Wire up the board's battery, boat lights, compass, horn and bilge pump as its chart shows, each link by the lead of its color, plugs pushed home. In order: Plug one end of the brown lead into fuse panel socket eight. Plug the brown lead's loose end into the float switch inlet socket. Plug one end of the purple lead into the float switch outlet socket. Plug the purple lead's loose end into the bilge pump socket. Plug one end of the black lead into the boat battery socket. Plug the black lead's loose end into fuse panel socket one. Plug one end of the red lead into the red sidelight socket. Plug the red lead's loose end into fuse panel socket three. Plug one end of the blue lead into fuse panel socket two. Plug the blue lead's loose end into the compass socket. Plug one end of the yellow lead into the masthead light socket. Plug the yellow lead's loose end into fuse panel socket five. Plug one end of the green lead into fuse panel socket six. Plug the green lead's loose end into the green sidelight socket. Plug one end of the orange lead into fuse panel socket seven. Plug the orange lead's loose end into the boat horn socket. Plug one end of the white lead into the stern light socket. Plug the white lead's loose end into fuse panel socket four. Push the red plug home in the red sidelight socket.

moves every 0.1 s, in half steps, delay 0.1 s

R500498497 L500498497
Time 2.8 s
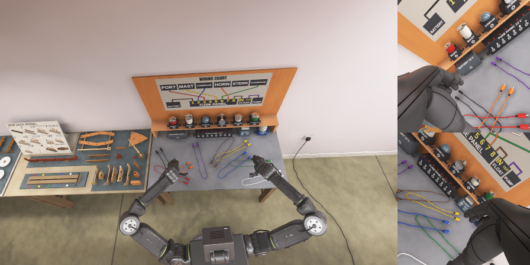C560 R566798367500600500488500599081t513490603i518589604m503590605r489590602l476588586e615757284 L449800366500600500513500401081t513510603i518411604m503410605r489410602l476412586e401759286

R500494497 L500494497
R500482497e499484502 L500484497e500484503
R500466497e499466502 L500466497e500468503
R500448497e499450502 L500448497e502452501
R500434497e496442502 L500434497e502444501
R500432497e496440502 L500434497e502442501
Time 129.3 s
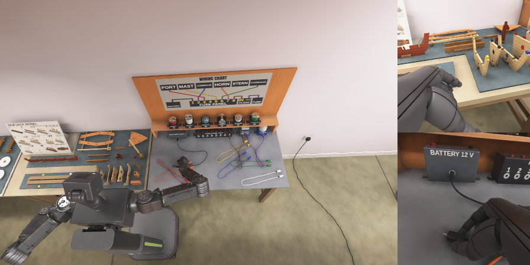C560 R439877411447582522539500592003t513528604i513551605m506536559r492534553l482533548e486791336 L262861337556582510518500402060t513511603i513412604m505463563r492466555l482468550e257780255

Rm500500498l500501498
hold
hold
R504476498t501505499r500501499
R510450497
R514418500500506500500
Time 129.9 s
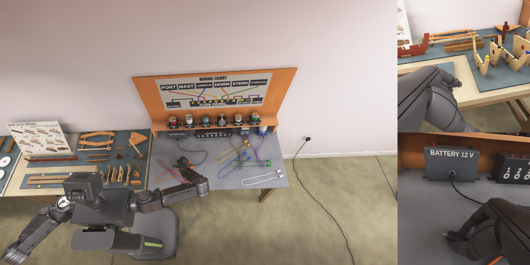C560 R439877411447582522539500592003t513528604i513551606m506537556r492534551l482534545e486791336 L262861337556582510518500402060t513511603i513412604m505463563r492466555l482468550e257780255

R521398508499514502500
R540390526493534503500t500507498i501494498
R559396544488552506500t500508498i501493498r500501499
R576414556486568510500t501509497i502492497m500501498l500500499
R585438563485578511500t501510497i501490497r500501498l500501498
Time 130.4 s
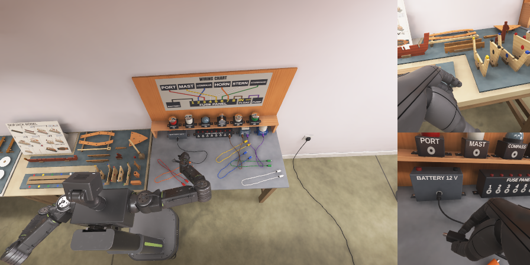C560 R445858415450582528552502585003t513528605i513551605m506537556r492535550l482534545e489783328 L262861337556582511518500402060t513511603i513412604m505463563r492466555l482468550e257780255

R590464566484582513500t501511496e492488543
R591488569485584514500t501512496i502488496m500500498r500501498e485490563
R591516572488586514500e476496583
R591542572490586515500
R589566575492582514500
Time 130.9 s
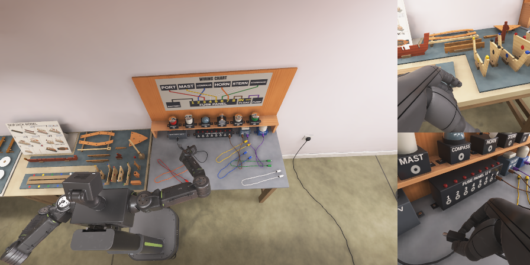C560 R463852428462582543587516546003t513529604i513551606m506537553r492536547l482535543e487781336 L262861337556582510518500402060t513511603i513412604m505463563r492466555l482468550e257780255

R579582578494574513500
R557586582496556509500
R533578582499536504500
R514558574
R503538561
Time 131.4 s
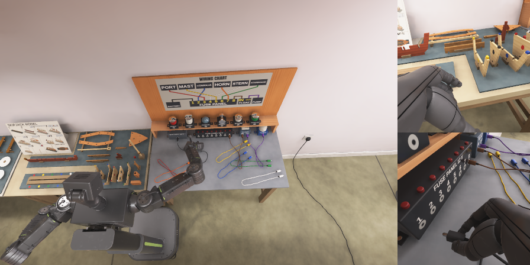C560 R477866443476581553596526504002t513529604i514551606m506537553r492536547l482535543e477787356 L262861337556582510518500402060t513511603i513412604m505463563r492466555l482468550e258780255

R500522539
Re478508524
hold
Rt502507498i501491497
Rt501504499i500494498m500500501
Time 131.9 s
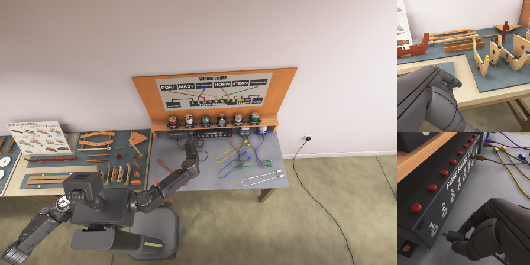C560 R478871451478581554597526501002t513529604i514551606m506537553r492536547l482535543e471791364 L262861337556582510518500402060t513511603i513412604m505463563r492466555l482468550e258780255

Rm500500502r500499501l500500501
Rr500499502
R501498498i501495498m500500502l501499502
R500498500
R501500506507498500500
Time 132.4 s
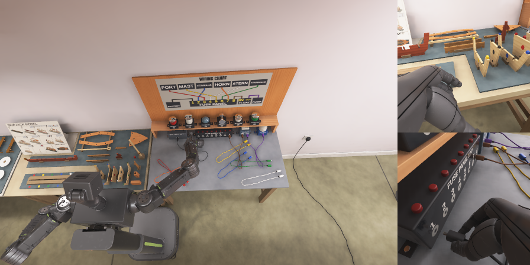C560 R478871452478581554597526501004t514528605i513551605m506537555r492535549l482535544e470791364 L262861337556582510518500402060t513511603i513412604m505463563r492466555l482468550e257780255

R501502513512498501500
R501504516512498501500
R500502514
R500500514
R498498513
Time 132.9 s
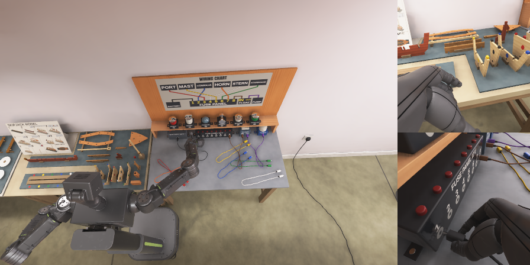C560 R478872454477578558597526503004t514528605i513551605m506537556r492535549l482534545e469792364 L262861337556582510518500402060t513511603i513412604m505463563r492466555l482468550e257780255

hold
R499498504
Rt501507498i501493498
Rt501508498i501492498l500500499
Rt502509497i502491497m500500499r500500499l500501499
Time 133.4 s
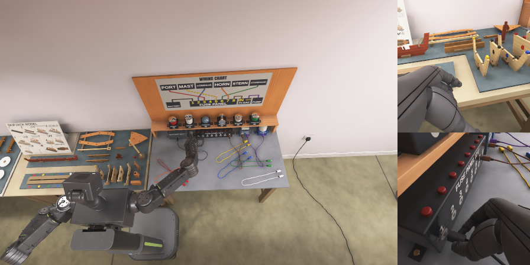C560 R478872456477578559597526503003t513528604i513551605m506537556r492535549l482534545e468793366 L262861337556582510518500402060t513511603i513412604m505463563r492466555l482468550e257780255

Rt502510497i501490497m500500498r499501498
Rt503514495i503486495l500501499
R496500502t504523491i504477490
R492500504t505529486i506472485
R487498508
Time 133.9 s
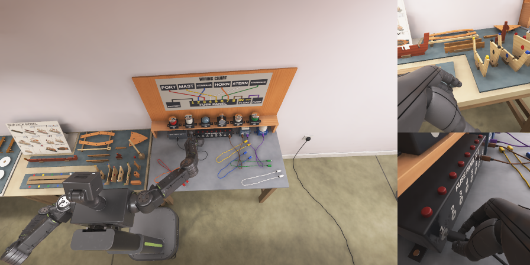C560 R478872456477578559597526503002t513529604i514550605m506537554r491536548l482535544e468793366 L262861337556582510518500402060t513511603i513412604m505463563r492466555l482468550e257780255

R485496511i505471484l500500499
R488496514m499501499
R492498514i506472485r500500499
R498500516
R503500517
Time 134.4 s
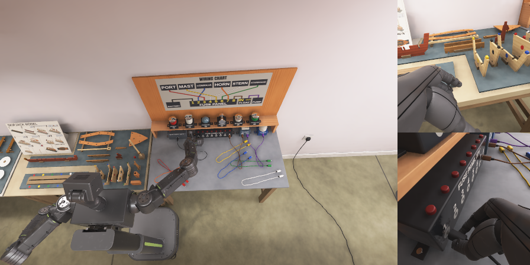C560 R477872456478578559597526502002t514530604i513550605m505538553r491536547l482535543e467793367 L263861337556582511518500402060t513511603i513412604m505463563r492466555l482468550e257780255

R501500516
R498500516
R492500514
hold
hold
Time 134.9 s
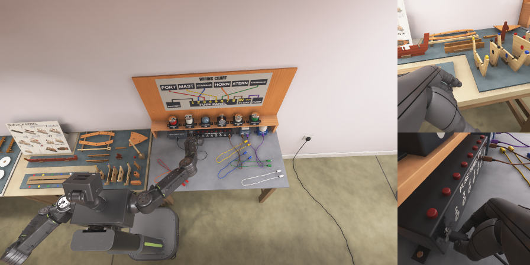C560 R478871458478578559597526503001t511531604i513551605m505538553r491536547l482535543e466794367 L262861337556582511518500402060t513511603i513412604m505463563r492466555l482468550e257780255

R491500509
hold
hold
R495498504t503514495i503484494
R499498502t500499500i500499500
R500498500i500501500
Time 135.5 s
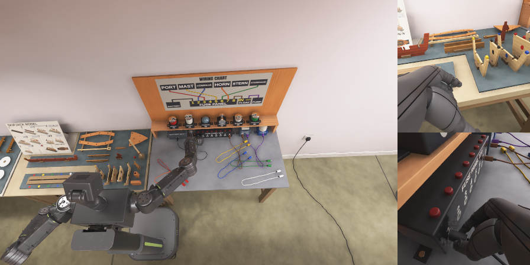C560 R477872458478578559597526503002t512531604i513552605m505538553r491536547l482535543e466794368 L263861337556582511518500402060t513511603i513412604m505463563r492466555l482468550e257780255

R501496498t500498500i500501500
R504488491t500498500i500501499
R507474480t500497500i500501499
R510460458501496498500t501494500i500503499m500498503r500499503l500499503e545464461
R512448438501492498500i500503500m500499503e561452438
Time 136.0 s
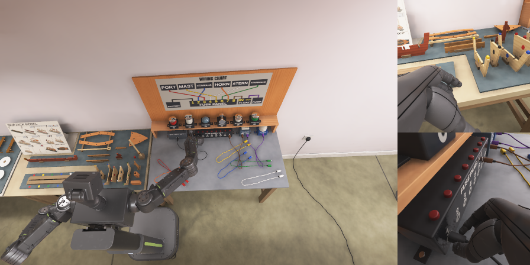C560 R478870457477578559597526503007t511527604i513555605m505538553r491536547l481535543e468793366 L262861337556582510518500402060t513511603i513412604m505463563r492466555l482468550e258780255

R508446415500476493500i500501501m500499506r500499506l501498505
R502446404499462487500t501498501r500499504l500500503
R496452402499452484500r500500503l500500502
R493460412500452486500m500500502r500500502l500500501
R492468428501460488500m500500502l501500501
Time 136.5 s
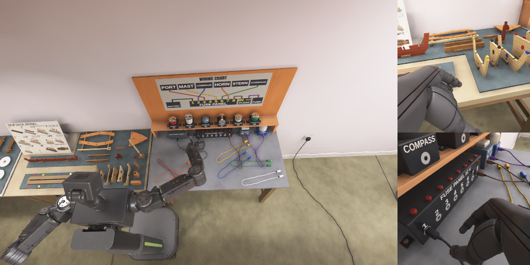C560 R479860441472580554596519522012t513522605i513557606m505536559r491534553l481534548e481784350 L262861337556582510518500402060t513511603i513412604m505463563r492466555l482468550e257780255

R494476447500468490500
R495486465m500500502r500500501l500500501
R498492482500488497500m500500502
hold
Rr500499501l501500501
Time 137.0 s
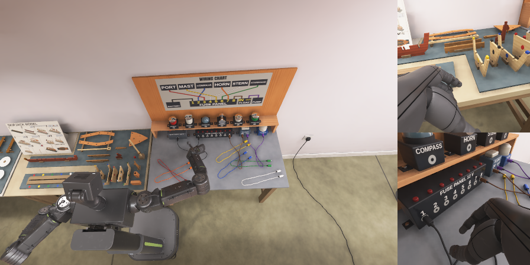C560 R477856432468581549592514538012t513522605i513557606m505536562r491534555l481533549e486782338 L262861337556582510518500402060t513511603i513412604m505463563r492466555l482468550e257780255

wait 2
Rl500499500
hold
B500497500
B500491500
B500485500
B500479500
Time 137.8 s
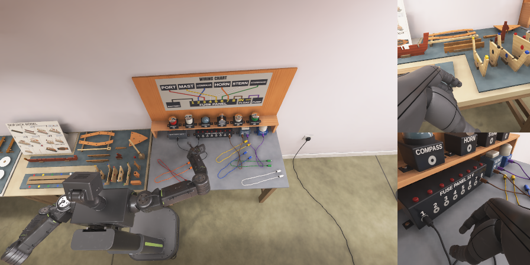C560 R478856432467581548591514538012t513522605i513557606m505536562r491533556l482533550e488782337 L263861337556582510518500402060t513511603i513412604m505463563r492466555l482468550e259780255

B500473500
B500466500
B500461500
B500456500
B500451500
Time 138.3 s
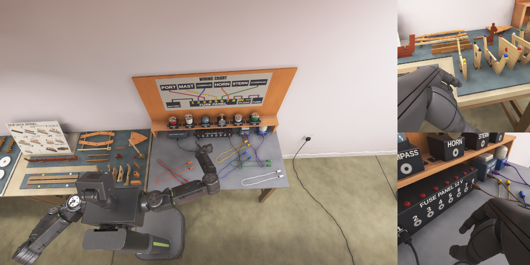C560 R494856432467581548591514538012t513522605i513557606m505536562r491533556l482533550e503782338 L279861337556582510518500402060t513511603i513412604m505463563r492466555l482468550e274780255

B500446500
B500442500
B500438500
B500435501
B500433501
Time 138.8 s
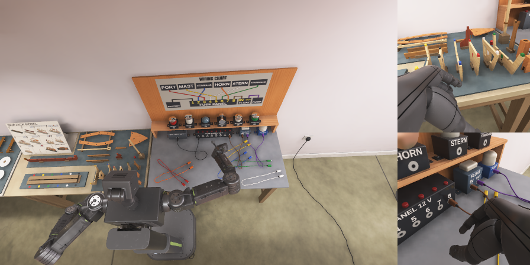C560 R523856433467581548591514538012t513522605i513557606m505536562r491533556l482533550e532782338 L308861338556582510518500402060t513511603i513412604m505463563r492466555l482468550e303780255

B500431500
B500429500
B500427500
B500427500
B500427500
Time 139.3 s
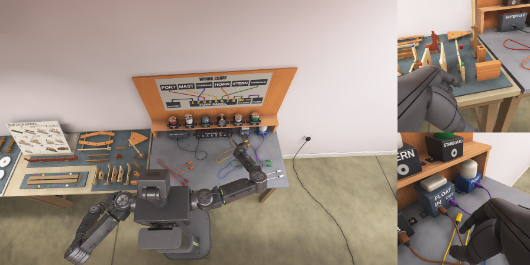C560 R560856433467581548591514539012t513522605i513557606m505536562r491533556l482533550e569782339 L345861338556582511518500402060t513511603i513412604m505463563r492466555l482468550e340780255

B500428500
B500429500
B500430500
B500432500
B500436500
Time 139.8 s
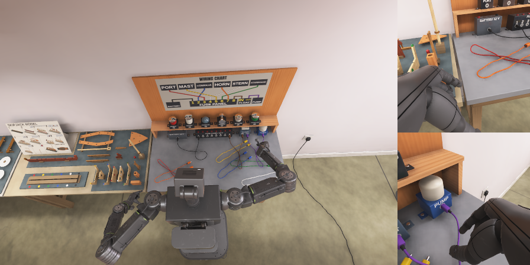C560 R598856434467581548591514539012t513522605i513557606m505536562r491533556l482533550e607782339 L383861338556582511518500402060t513511603i513412604m505463563r492466555l482468550e378780256

B500439500
B500443501
B500447501
B500451500
B500456500
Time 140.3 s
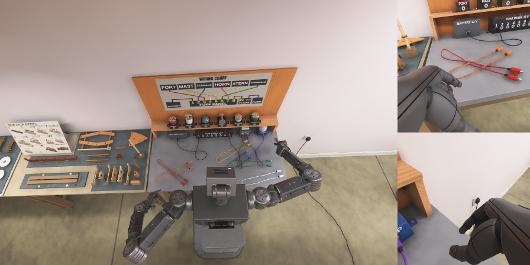C560 R629856434467581548591514539012t513522605i513557606m505536562r491533556l482533550e638782340 L415861339556582511518500402060t513511603i513412604m505463563r492466555l482468550e409780256

B500462500
B500468500
B500473500
B500479500
B500486500
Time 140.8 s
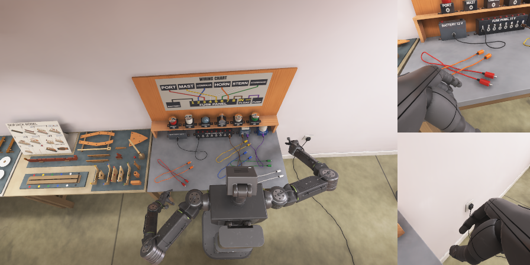C560 R649856435467581548591514539012t513522605i513557606m505536562r491533556l482533550e658782340 L434861339556582511518500402060t513511603i513412604m505463563r492466555l482468550e429780257

B500492500
hold
hold
hold
hold
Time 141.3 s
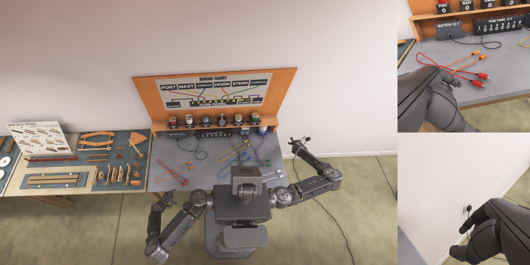C560 R652856435467581548591514539012t513522605i513557606m505536562r491533556l482533550e662782340 L438861339556582511518500402060t513511603i513412604m505463563r492466555l482468550e433780257

hold
hold
L498498499
L491494499498504503500
L480488501497508508500
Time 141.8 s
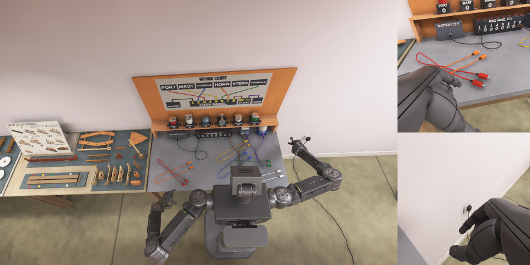C560 R652856435467581548591514539012t513522605i513557606m505536562r491533556l482533550e662782340 L438861339556582511518500402060t513511603i513412604m505463563r492466555l482468550e433780257

L470482504494514513500
L463474508492520519500
L457466516488528524500e455444549
L455460525487534525500e448434564
L461456538486540527500e443428577
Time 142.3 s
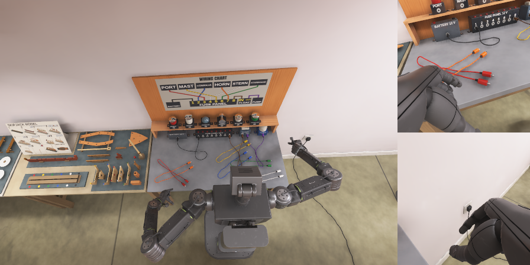C560 R652856435467581548591514539012t513522605i513557606m505536562r491533556l482533550e662782340 L432857340549587502509497400060t513511603i513412604m505463563r492466555l482468550e429774261

L469456554484546526500e440432592
L485458570484552526500e439438607
L504464584484558523500e440450624
L529474594487562518500e443466633
L556486601489564512500e447488641
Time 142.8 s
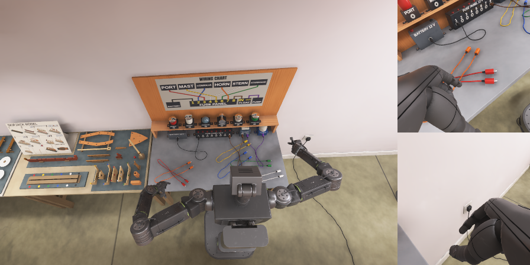C560 R652856435467581548591514539012t513522605i513557606m505536562r491533556l482533550e662782340 L426849350530593479479485403060t513511603i513412604m505463563r492466555l482468550e417761279

L582498602492564504500e453512643
L606510599495560497500e460536643
L625516590498556489500e470562633
L638520578501548481500e478584614
L640520565503538475500e487606591
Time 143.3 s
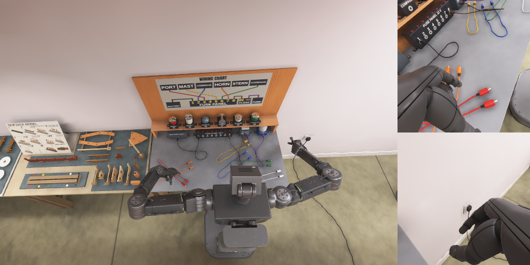C560 R652856435467581548591514539012t513522605i513557606m505536562r491533556l482533550e662782340 L441849369514592464441479422060t513511603i513412604m505463563r492466555l482468550e408763307

L635516551505528469500e495618570
L620512541506516467500e505616545
L600508532507506466500e511628515
L572506524506494467500e518628485
L538506515504482471500e524626456
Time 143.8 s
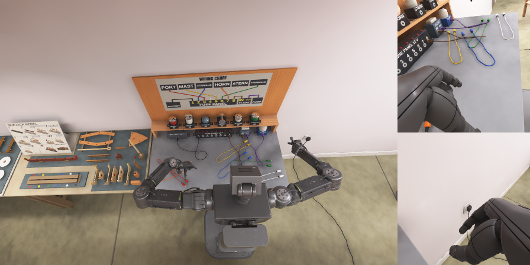C560 R652856435467581548591514539012t513522605i513557606m505536562r491533556l482533550e662782340 L467852380524589462424493435060t513511603i513412604m505463563r492466555l482468550e407785321

L505506506503472475500e529610435
L480508498499466480500e532594420
L458510487499462484500e535576409
L442514478495460489500e536560408
L430516470495460494500e536544408
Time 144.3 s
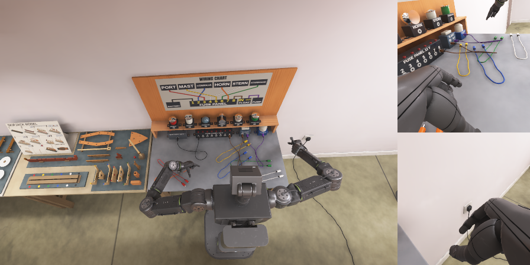C560 R652856435467581548591514539012t513522605i513557606m505536562r491533556l482533550e662782340 L470853382544584469435506424060t513511603i513412604m505463563r492466555l482468550e412806309

L425516464491462499500e533528415
L426514462492466501500e530516423
L432512462490470503500
L443508467492476504500
L455506473495482504500
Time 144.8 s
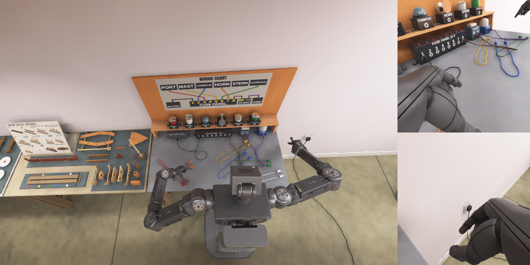C560 R652856435467581548591514539012t513522605i513557606m505536562r491533556l482533550e662782340 L457856376553582478457503410060t513511603i513412604m505463563r492466555l482468550e419812292

L471502482
hold
hold
hold
hold
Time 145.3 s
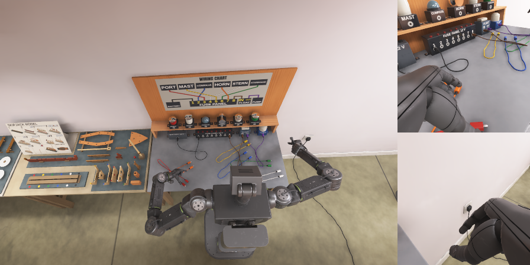C560 R652856435467581548591514539012t513522605i513557606m505536562r491533556l482533550e662782340 L451857373554582480465500406060t513511603i513412604m505463563r492466555l482468550e421812287

hold
hold
L501500496
hold
hold
L500498497
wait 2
L501504498i500501500
L501528498498498499500t500494501i500506501
